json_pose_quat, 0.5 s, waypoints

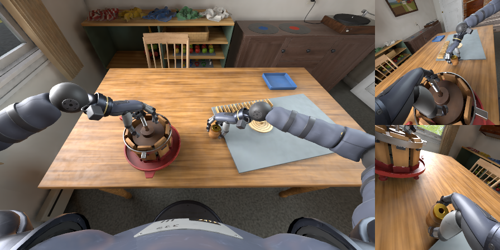R 482 -124 31, -18 24 -95, 67 74 5, 45, tips 16 16 124, 24 76 125, 6 76 125, -10 43 56, -22 42 51. L 408 156 173, -15 -29 -94, -74 67 -9, 64, tips 15 -7 124, 24 -86 125, 6 -86 125, -10 -40 66, -21 -39 60. Base. Camera 124 1 569, 60 1 -80, 2 -100 0
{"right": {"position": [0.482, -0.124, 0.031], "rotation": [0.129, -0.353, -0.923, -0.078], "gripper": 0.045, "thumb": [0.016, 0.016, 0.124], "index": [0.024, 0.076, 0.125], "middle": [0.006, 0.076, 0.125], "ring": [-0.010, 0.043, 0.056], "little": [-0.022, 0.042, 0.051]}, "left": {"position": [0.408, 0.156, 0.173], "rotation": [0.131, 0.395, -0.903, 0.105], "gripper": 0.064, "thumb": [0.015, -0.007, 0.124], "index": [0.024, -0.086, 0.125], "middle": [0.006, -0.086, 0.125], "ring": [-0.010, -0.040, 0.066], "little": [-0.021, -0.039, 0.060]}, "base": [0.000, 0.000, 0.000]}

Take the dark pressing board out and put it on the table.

{"right": {"position": [0.481, -0.122, 0.020], "rotation": [0.131, -0.351, -0.925, -0.061], "gripper": 0.030, "thumb": [0.016, 0.031, 0.122], "index": [0.024, 0.069, 0.124], "middle": [0.006, 0.069, 0.123], "little": [-0.021, 0.041, 0.052]}, "left": {"position": [0.408, 0.156, 0.156], "rotation": [0.133, 0.395, -0.903, 0.108]}}
